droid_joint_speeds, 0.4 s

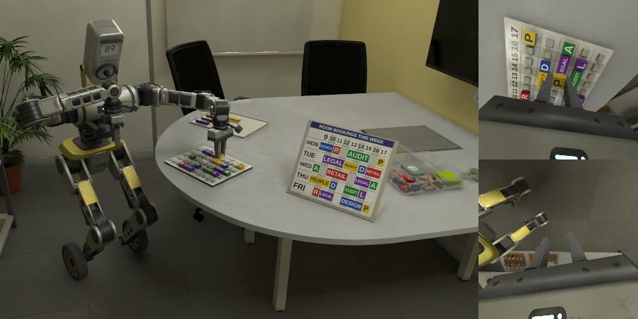R joints 115 36 -86 117 -63 97 8, 329 -98 172, 0 0 -100, 97 -25 0, 35. L joints 88 37 -72 68 -98 105 37, 550 261 88, -1 0 -100, 11 -99 0, 23. Torso joints 225. Base. Camera 1829 -867 896, -64 63 -44, 68 73 4

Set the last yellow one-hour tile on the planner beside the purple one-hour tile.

[0.00, 0.00, 0.00, 0.00, 0.00, 0.00, 0.00, 0.68, 0.11, -0.87, -0.11, -1.12, -0.13, -0.19, -0.27, 1.00, 0.000, 0.000, 0.000, 0.000]
